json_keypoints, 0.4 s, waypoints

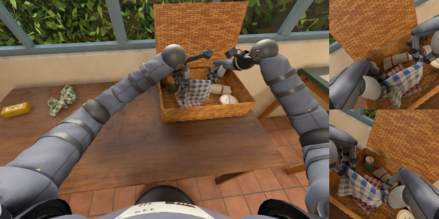R 594 -216 233, -7 28 -96, 97 24 0, 4, tips 8 42 123, 21 49 125, 4 72 124, -12 55 121, -28 89 109. L 582 -102 232, -1 -29 -96, -100 3 0, 0, tips 17 -35 125, 25 -50 126, 4 -50 126, -12 -48 122, -27 -49 109. Base. Head 0 52. Camera 125 0 614, 62 0 -79, 0 -100 0
{"right": {"points": [602.3, -249.4, 347.6, 582.4, -219.1, 232.5, 605.7, -213.2, 232.6], "thumb": [8.4, 41.6, 122.7], "index": [20.8, 49.0, 125.2], "middle": [3.9, 72.2, 124.3], "ring": [-12.2, 54.7, 121.2], "little": [-28.0, 88.9, 109.3]}, "left": {"points": [583.0, -66.6, 346.8, 571.5, -101.2, 232.0, 591.8, -101.9, 231.9], "thumb": [16.6, -34.7, 125.1], "index": [24.7, -49.7, 125.5], "middle": [4.4, -50.3, 126.1], "ring": [-12.4, -48.4, 122.4], "little": [-27.5, -48.7, 109.4]}, "base": [0.0, 0.0, 0.000], "head": [0.001, 0.907]}

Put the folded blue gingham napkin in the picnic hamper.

{"right": {"points": [601.9, -249.5, 333.8, 583.9, -218.8, 218.8, 603.3, -213.9, 218.8], "thumb": [15.9, 48.1, 120.7], "index": [19.9, 41.0, 121.9], "middle": [4.0, 72.3, 124.4], "ring": [-12.3, 54.7, 121.3], "little": [-27.9, 90.4, 108.5]}, "left": {"points": [583.1, -66.8, 333.6, 571.8, -101.4, 218.8, 591.8, -102.0, 218.8], "thumb": [17.4, -59.5, 115.7], "index": [19.2, -35.3, 119.6], "middle": [4.8, -43.1, 122.4], "ring": [-12.2, -47.7, 121.8], "little": [-27.0, -49.3, 109.4]}}
